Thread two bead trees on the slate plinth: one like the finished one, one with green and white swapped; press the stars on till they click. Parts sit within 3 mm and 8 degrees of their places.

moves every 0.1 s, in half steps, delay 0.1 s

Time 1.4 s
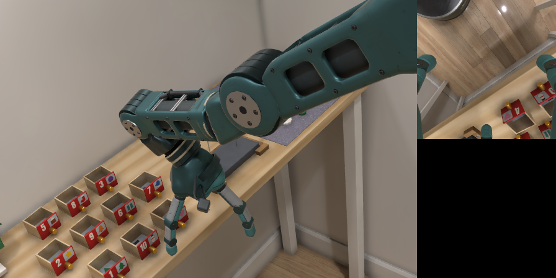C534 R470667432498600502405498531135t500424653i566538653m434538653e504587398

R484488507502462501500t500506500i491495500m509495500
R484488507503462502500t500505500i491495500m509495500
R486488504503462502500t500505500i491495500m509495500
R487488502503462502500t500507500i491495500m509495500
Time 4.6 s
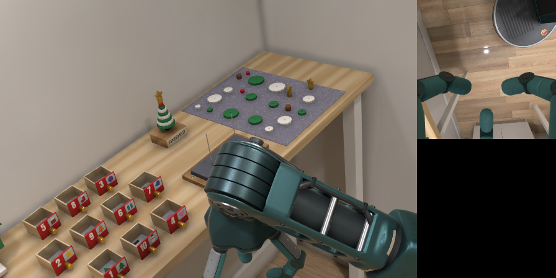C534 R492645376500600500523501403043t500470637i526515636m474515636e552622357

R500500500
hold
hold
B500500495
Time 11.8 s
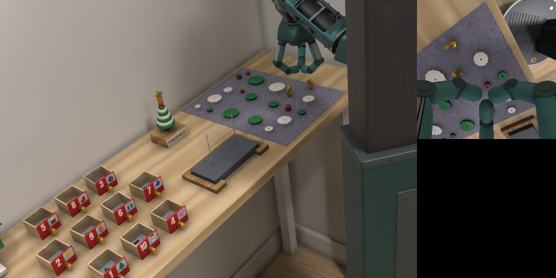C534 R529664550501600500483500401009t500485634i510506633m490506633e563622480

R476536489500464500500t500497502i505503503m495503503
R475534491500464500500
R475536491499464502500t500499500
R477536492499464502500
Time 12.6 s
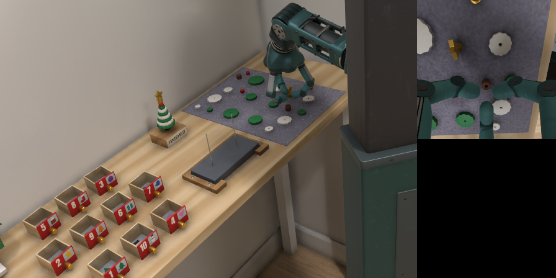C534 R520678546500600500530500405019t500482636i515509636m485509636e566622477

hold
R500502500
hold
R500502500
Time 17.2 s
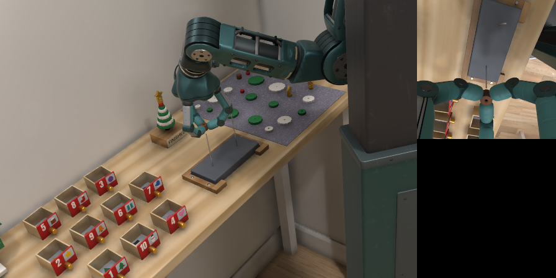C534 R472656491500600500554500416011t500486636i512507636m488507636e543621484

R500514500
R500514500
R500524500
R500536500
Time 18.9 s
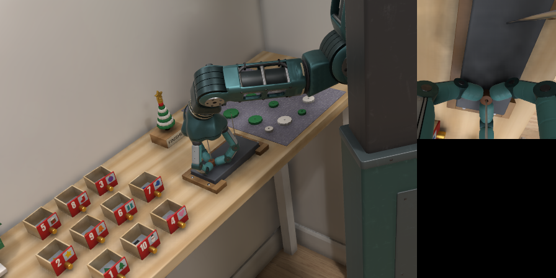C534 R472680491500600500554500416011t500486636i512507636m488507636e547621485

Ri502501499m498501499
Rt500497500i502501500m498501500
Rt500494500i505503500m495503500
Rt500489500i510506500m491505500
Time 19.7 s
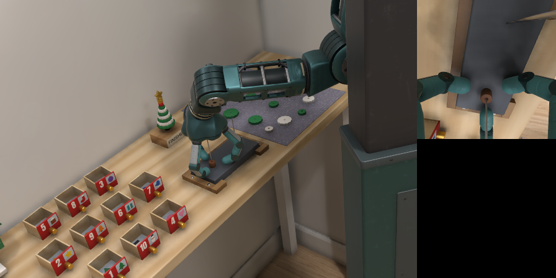C534 R471679491500600500554500416051t500466641i529517641m471517642e547621485

Ri505503504m495503504
Rt500497501i505503503m495503503
R502508501501500498500t500497500i506504503m494503503
Rt500498498i507504503m494504503
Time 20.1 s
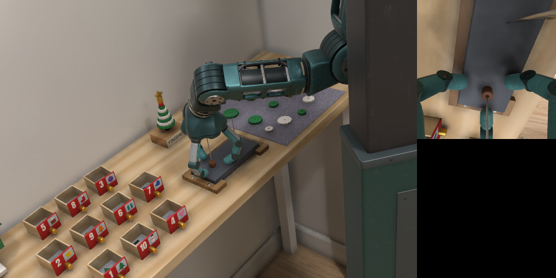C534 R471679491500600500554500416054t500464643i530517643m470518644e547621485

Rt500500496i507504503
Rt500500499i508504503m493504503
R503506499t500499503m492505503
R503486499i508505503
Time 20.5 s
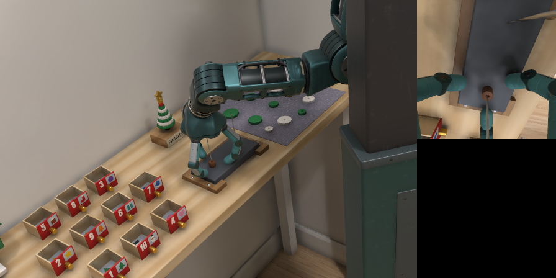C534 R471679491500600500554500416057t500462642i532518644m468518644e546621485

R503460499500502500500t500499503m492505502
R500424500502506501500i501501500m498501500
R502400504500512500500i497498499m503498499
R508400526500514500500i496497498m505497498
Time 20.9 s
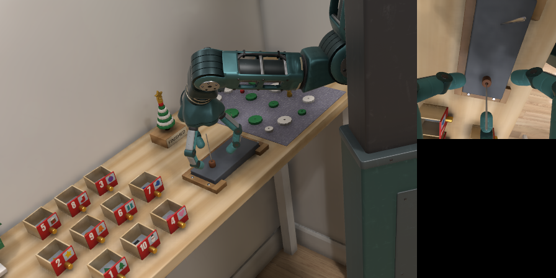C534 R472668491500600500552500414068t500461645i538522646m462522646e546621485

R515420555500514500500
R523454585501514498500i498499499
R529482602501514498500
R533500611501512498500
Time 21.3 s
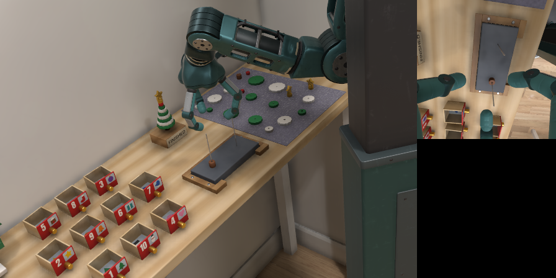C534 R475654503500600500543500410061t500462645i534520645m466520645e544621486

R534506614500512500500
R533516611500514500500
R533524608502514501500
R531532607503514499500
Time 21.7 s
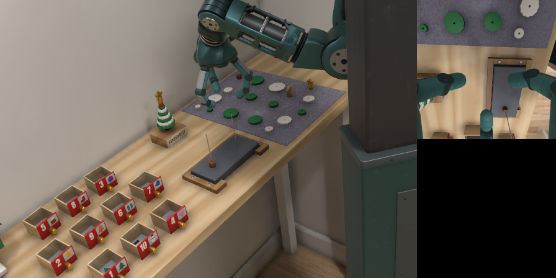C534 R483656526500600499534499406061t500462645i534520645m466519645e547621490

R531534607503514499500
R531536607503514499500
R529536606502514501500
R531536607502514501500
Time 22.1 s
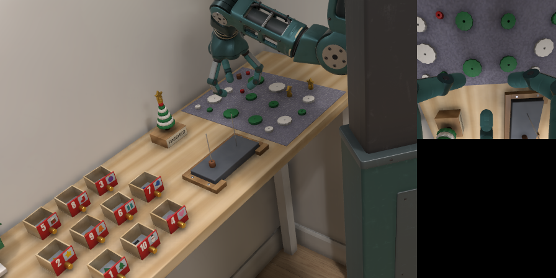C534 R490664551500600499523499403061t500462645i534520645m466519645e546621496

R531534607502512501500
R531534607503512499500
R529534606503514499500
R529536606502514501500
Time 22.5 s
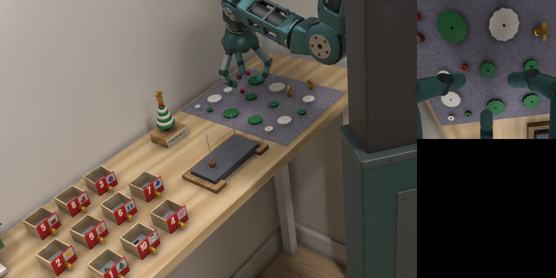C534 R496670570500600500516500401061t500462645i534520645m466519645e544619503

R528536601502512501500
R522538579500508500500
R512536551501504498500
R506522522503502499500
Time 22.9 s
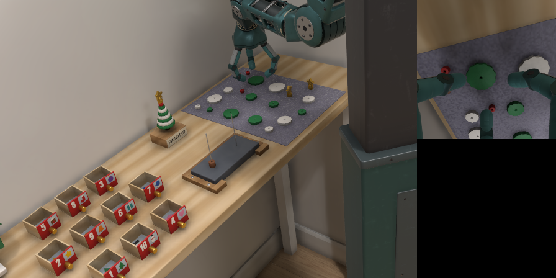C534 R502679589500600499508499400061t500462645i534520645m466519645e539614517

hold
R499500497
hold
R498504499t500502497i497498496m503498496
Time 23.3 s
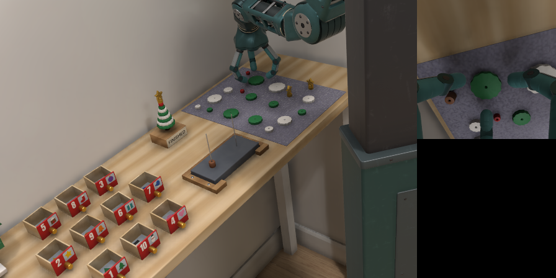C534 R503680590500600500508500400061t500462645i534520645m466519645e539614517

R497516498500498500500t500505493i495497493m505497493
R496526495500496500500
R497524494i496498495m504498495
R500516496i496498498m504498498
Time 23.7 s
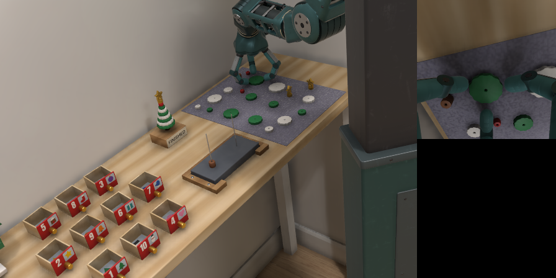C534 R502683590500600500509500400050t500466638i529517638m471517638e539614517

R501508498t500501499i496498499m504498499
Rt500502499m504497500
Rt500503499i495497500m505497500
Rt500504499
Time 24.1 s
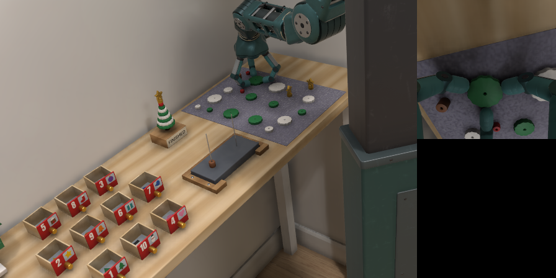C534 R502685589500600500509500400042t500468637i525514637m476514637e539614517

Ri498499500m505497500
Rt500500499i498499499m502499499
Rt500502499i495497497m504497497
R500498500t500501499i496497497m503498497
R499484497
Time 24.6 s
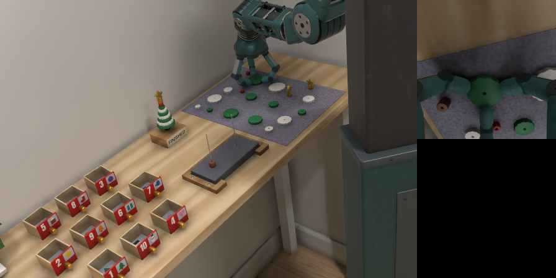C534 R502684589500600500509500400038t500469637i523513636m479512636e539614517

R497468489t500502499
R489452464500496500500
R481444436500492500500
R475450410500488500500
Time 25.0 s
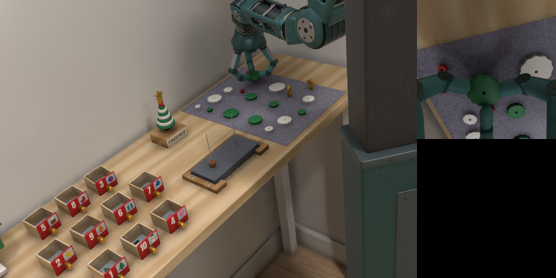C534 R500676582500600501512501401038t500469637i523513636m479512636e541617511

R472458399498486499500
R470466395498484499500
R469466397497484501500
R470468395497484501500
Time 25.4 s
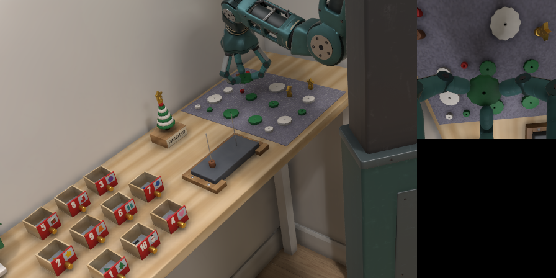C534 R494668561500600501522501403038t500469637i523513636m479512636e545620499

R472466396498484499500
R470466395500484500500
R467466396499484502500
R470466395498484499500
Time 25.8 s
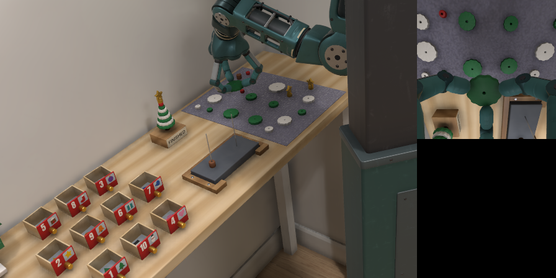C534 R488662543500600501532501405038t500469637i523513636m479512636e548621493

R470468395498484499500
R468474394498484499500
R468480394497484501500
R466488393497484501500
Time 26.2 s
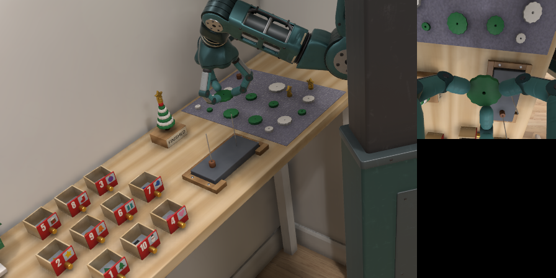C534 R482656521500600501543501410038t500469637i523513636m479512636e549622489

R467496392498484499500
R468502394498486499500i498497499m502498499
R471502401497488501500i498497499m502498499
R477500423497492501500i498497499m502497499
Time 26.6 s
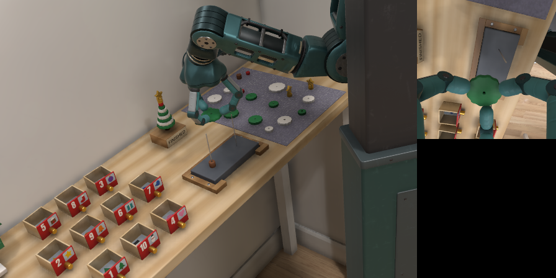C534 R475655499500600501552501415038t500469637i523513636m479512636e546621486

R484500447i498497499m502497499
R492500474i498497499m502497499
R498500492t500503499i498497499m502497499
Ri498497498m502497498
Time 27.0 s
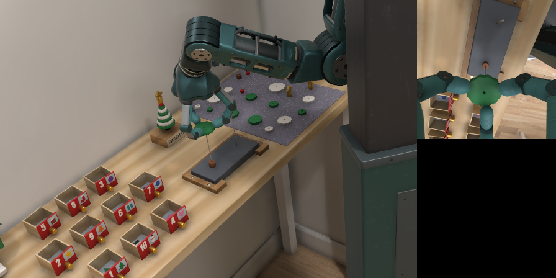C534 R472655490500600500554500416038t500469637i523513637m479512636e542621484

Ri498497498m502497498
R500502500i498497499m502497499
R500508500i498497499m502497499
R503514499i498497499m502497499
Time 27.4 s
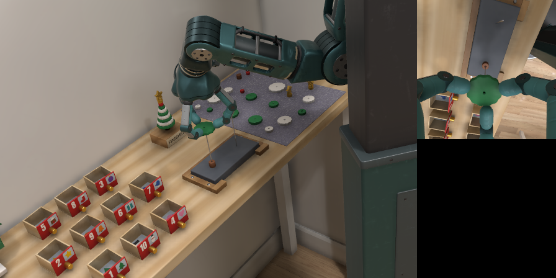C534 R472655490500600500554500416038t500469637i523513636m479512636e543621484

R503514499i498497499m502497499
R500514500i498497498m501497498
R500522500i498497498m501497498
R500534500i498497498m501497498
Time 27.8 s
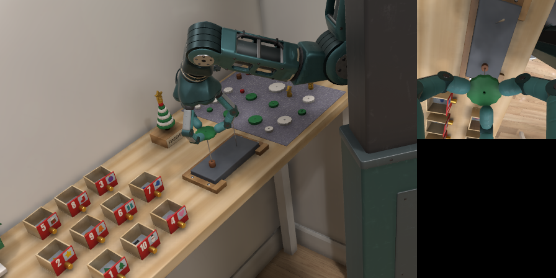C534 R472659490500600500554500416038t500469637i523513636m479512636e544621484

R500548500i498497499m501497499
R500556500i498497499m501497499
R500562500i498497499m501497499
R500558500i498497498m501497499
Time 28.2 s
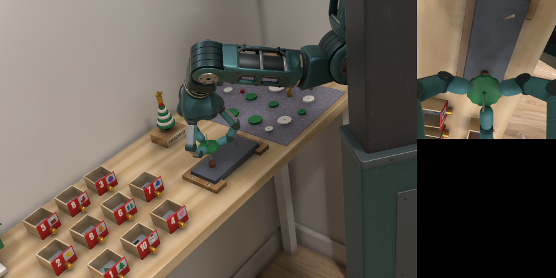C534 R472670490500600500554500416038t500469637i523513637m478512636e546621485

R500540500i498497498m501497499
R500520500i498497498m501497499
Ri498497499m501497499
Ri498497499m501497499
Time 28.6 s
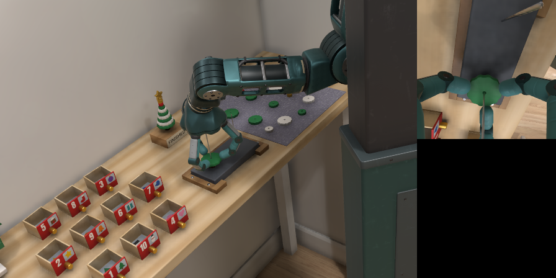C534 R472676490500600500554500416038t500469637i523513636m478513636e547621485

Ri498497499m501497499
Ri498497499m501497499
Ri499498499m501498499
Rt500501500i500499500m500499500
Rt500499501i501500500m499500500
Rt500499502i501501500m499501500
